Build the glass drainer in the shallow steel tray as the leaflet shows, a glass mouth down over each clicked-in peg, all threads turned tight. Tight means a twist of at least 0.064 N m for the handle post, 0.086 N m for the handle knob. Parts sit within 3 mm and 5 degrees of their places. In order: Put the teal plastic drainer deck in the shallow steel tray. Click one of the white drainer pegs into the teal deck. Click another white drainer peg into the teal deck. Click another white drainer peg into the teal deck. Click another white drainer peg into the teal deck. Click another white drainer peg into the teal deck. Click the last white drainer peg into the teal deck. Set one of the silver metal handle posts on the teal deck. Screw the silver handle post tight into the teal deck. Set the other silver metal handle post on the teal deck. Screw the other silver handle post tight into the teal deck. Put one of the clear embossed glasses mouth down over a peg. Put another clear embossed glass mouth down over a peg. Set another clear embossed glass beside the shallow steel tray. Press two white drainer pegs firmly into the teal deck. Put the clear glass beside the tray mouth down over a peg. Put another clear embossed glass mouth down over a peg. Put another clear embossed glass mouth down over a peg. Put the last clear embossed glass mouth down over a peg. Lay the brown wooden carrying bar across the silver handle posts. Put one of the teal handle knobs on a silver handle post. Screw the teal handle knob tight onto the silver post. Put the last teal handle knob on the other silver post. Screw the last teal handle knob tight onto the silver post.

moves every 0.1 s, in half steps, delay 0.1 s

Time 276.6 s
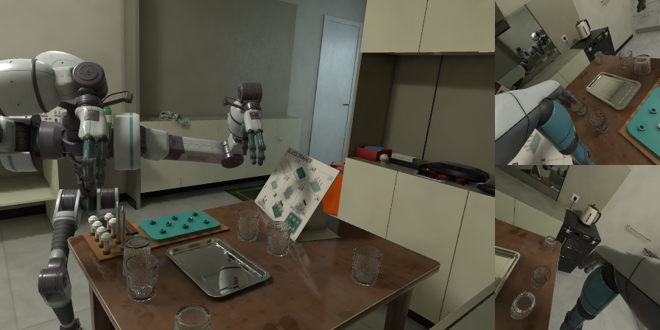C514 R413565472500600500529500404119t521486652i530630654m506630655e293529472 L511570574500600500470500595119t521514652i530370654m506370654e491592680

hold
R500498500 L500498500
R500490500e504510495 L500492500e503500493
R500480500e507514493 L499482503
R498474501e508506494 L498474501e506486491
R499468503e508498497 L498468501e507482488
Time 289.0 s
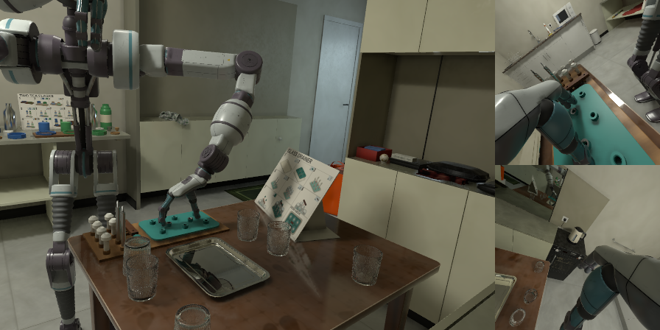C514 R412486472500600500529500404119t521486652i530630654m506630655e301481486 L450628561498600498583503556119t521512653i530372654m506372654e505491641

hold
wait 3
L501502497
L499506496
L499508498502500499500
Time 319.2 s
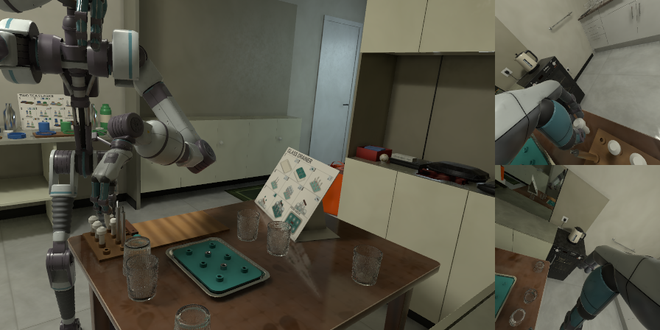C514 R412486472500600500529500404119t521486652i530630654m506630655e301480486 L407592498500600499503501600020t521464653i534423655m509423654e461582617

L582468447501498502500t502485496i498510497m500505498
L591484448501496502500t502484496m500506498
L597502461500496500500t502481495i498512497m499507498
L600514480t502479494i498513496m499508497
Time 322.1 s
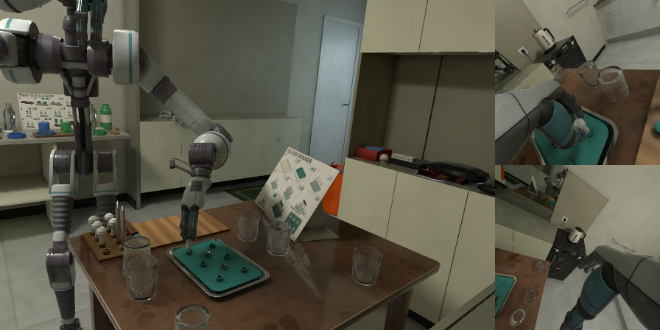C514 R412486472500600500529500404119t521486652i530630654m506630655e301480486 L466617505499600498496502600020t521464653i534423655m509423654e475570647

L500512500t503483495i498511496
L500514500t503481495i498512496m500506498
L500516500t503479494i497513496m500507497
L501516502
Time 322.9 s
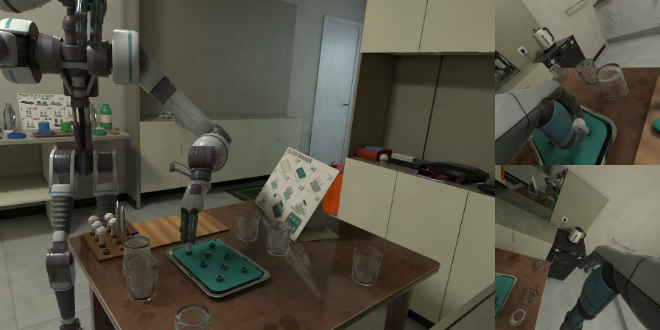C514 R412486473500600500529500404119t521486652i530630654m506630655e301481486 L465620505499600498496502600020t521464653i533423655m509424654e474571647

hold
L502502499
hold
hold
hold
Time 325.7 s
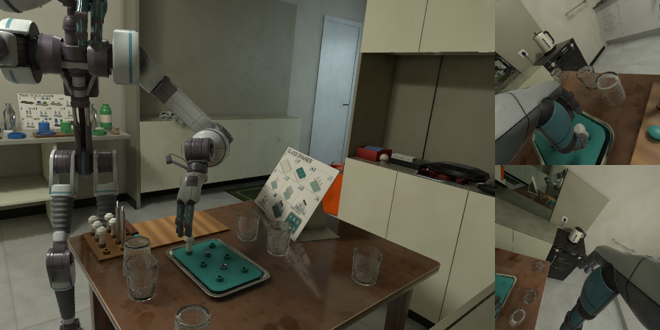C514 R413486472500600500529500404119t521486652i530630654m506630655e301480486 L459611506499600497497503600042t522472653i534410654m509410654e475569647

L414460505502504499500t500494499i499503500m500503499
L405460506503504501500t501488498i499506500m500505499
L405458506503504501500t500502500i500501500m500500501
L407458505m500498501
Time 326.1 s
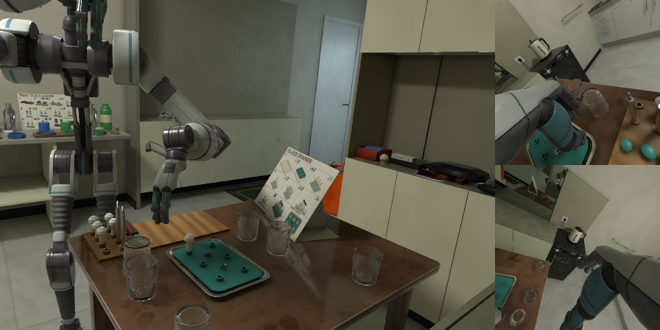C514 R412486472500600500529500404119t521486652i530630654m506630655e301480486 L440602508500600498499502600031t522465652i533413654m509414654e472573643

L405460506501504502500m500497501
L405460506503504501500
L405460506503504501500
L405458506502504499500
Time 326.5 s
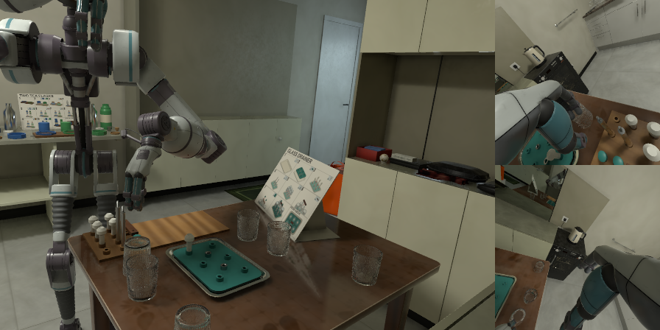C514 R412486472500600500529500404119t521486652i530630654m506630655e301480486 L420593510500600499501501600042t522473653i534411654m509411655e468578635

L405466506502504499500
L402484506503504501500
L414516505503504501500
L440558504
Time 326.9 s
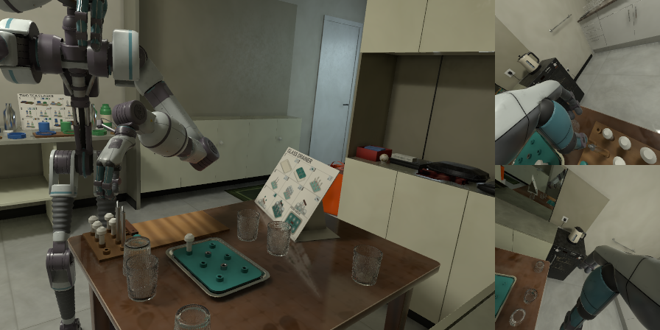C514 R412486472500600500529500404119t521486652i530630654m506630655e301480486 L400590511500600500504500600042t522473653i534411654m509411655e460584625

L467584505
L489590505
L499578503
L503560501
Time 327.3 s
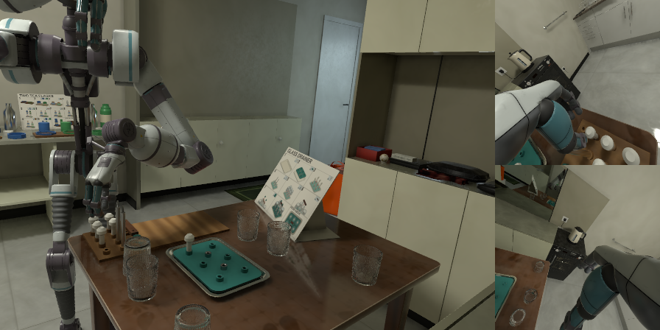C514 R413486472500600500529500404119t521486652i530630654m506630655e301481486 L396607512500600501504499600042t522473653i534411654m509411655e455589632

L501538502
L500516500
hold
hold
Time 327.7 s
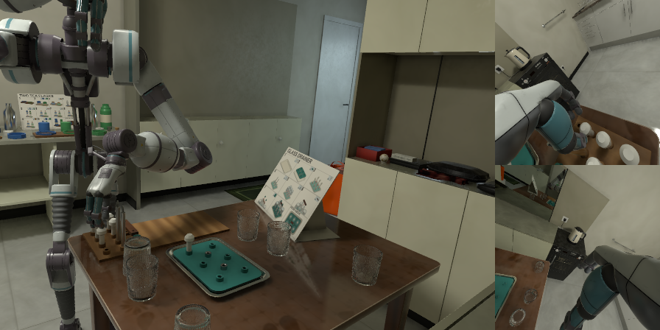C514 R412486472500600500529500404119t521486652i530630654m506630655e301480486 L396612512500600500504500600042t522473653i534411654m509411655e454589634

hold
L500518500
L498534501498500501500
L498540501
L500532500
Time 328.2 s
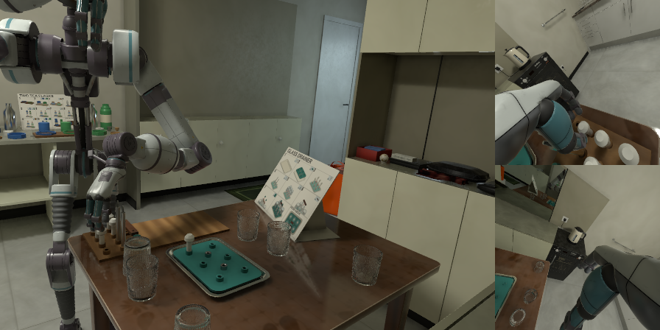C514 R412486472500600500529500404119t521486652i530630654m506630655e301481486 L395617512500600500504500600042t522473653i534411654m509411655e453590637

L500518500
hold
L500500500
Lt500498500m500502500
Lt500494500i500504500m500506500
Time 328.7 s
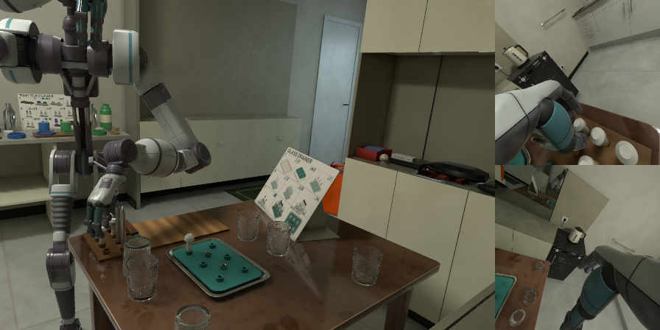C514 R412486472500600500529500404119t521486652i530630654m506630655e301481486 L395620512499600500504500600042t522473653i534411654m509411655e452590638

Lt500491500i500507500m500509500
Lt500489501i500510501m500510500
Lt500490500i500511500m500511499
Lt500490500i500511500m500506500
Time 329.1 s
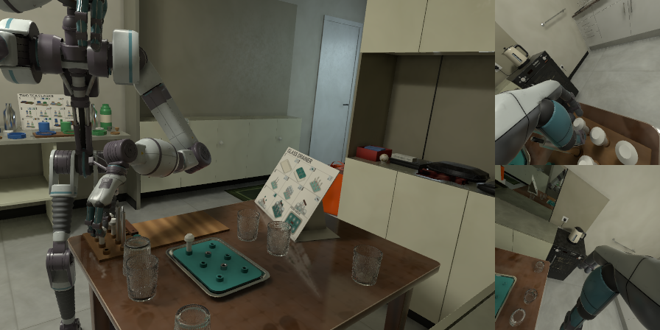C514 R412486472500600500529500404119t521486652i530630654m506630655e301481486 L395620512499600500504500600024t522464654i534419655m509421655e452590638

Lt500496498i499501499m500502499
Lt501487495i499503498m499504497
Lt502479493i498507497m499508496
Lt502479493i498510497m499510496
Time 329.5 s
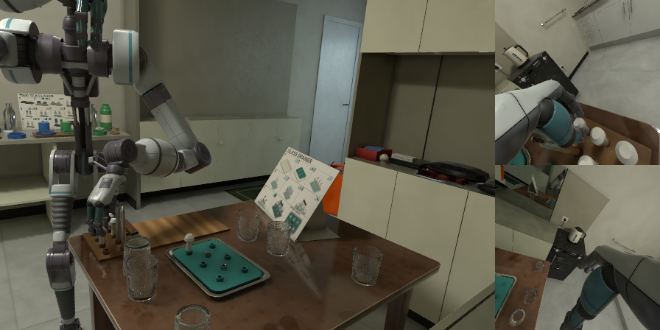C514 R412486472500600500529500404119t521486652i530630654m506630655e301481486 L395620512499600500504500600021t522462653i534420655m509422654e452590638

hold
hold
L500474500t501481494i499511497m500510496
L500446500
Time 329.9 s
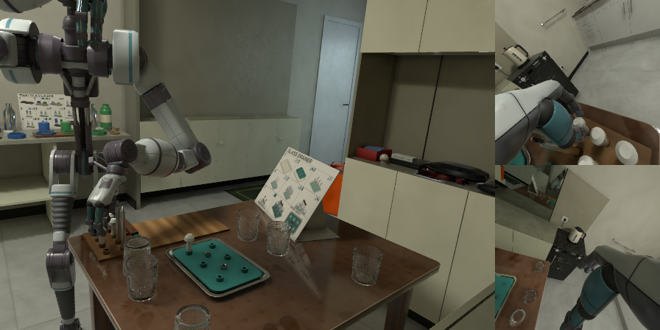C514 R412486472500600500529500404119t521486652i530630654m506630655e301481486 L395620512499600500504500600020t522461653i533420655m508422654e453590637

L499418498
L499402498
L501390497
L504390499
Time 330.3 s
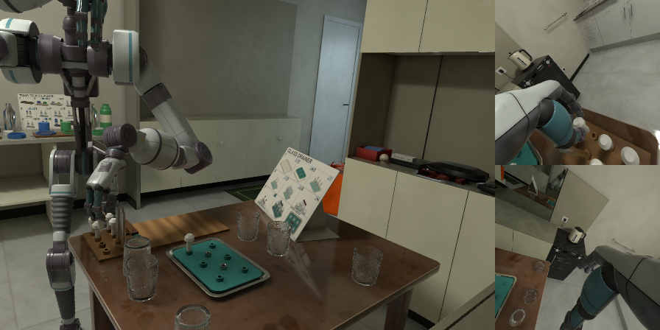C514 R412486472500600500529500404119t521486652i530630654m506630655e301480486 L395601512500600499504501600019t522461653i534421655m509422654e455588629

L520394501
L543402502
L574430506
L597458507503498501500
